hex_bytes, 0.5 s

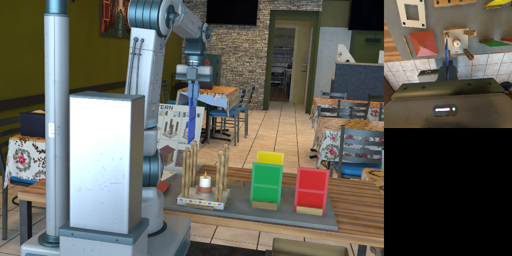R 11 170 1424, 0 100 1, 98 0 -21, 3. Base. Camera 504, 1 17 98, 100 -5 0

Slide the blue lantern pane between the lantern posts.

81280E8998107EA7FFFFF800800800
